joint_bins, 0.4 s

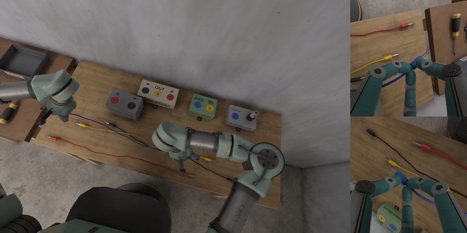R joints 100 25 -101 120 -135 133 145, 403 -171 136, 3 -43 -90, 18 89 -42, 10, tips 0 -23 146, 8 1 144, -8 1 144. L joints 111 52 -108 115 -137 135 116, 423 358 185, -8 39 -92, -28 87 40, 10, tips 0 23 147, 7 -1 143, -8 -1 143. Torso joints 373. Base. Camera 232 -69 898, 39 -1 -92, 24 -96 11

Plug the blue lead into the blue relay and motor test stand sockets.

141 170 157 113 143 112 107 0 128 128 128 128 128 128 128 128 128 112 95 173 85 152 116 151 10 128 128 128 128 128 128 128 128 128 128 128 128 128
